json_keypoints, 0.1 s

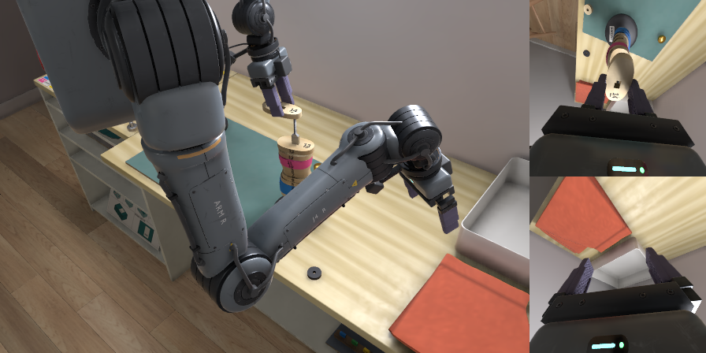R 469 -215 287, 34 0 -94, 0 100 0, 94. L 324 155 345, 17 -22 -96, 79 61 0, 40. Base. Camera -22 -716 948, 24 72 -65, 93 -37 -7
{"right": {"points": [427.9, -214.3, 399.6, 468.8, -271.7, 287.0, 469.1, -157.7, 286.7]}, "left": {"points": [304.0, 181.0, 460.8, 347.8, 173.1, 345.4, 300.7, 136.7, 345.4]}, "base": [0.0, 0.0, 0.000]}

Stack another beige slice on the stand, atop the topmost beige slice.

{"right": {"points": [428.0, -214.6, 399.8, 468.8, -271.9, 287.1, 469.1, -157.9, 286.9]}, "left": {"points": [319.7, 162.0, 457.0, 360.5, 154.5, 341.7, 323.6, 120.9, 341.7]}, "base": [0.1, 0.1, 0.000]}
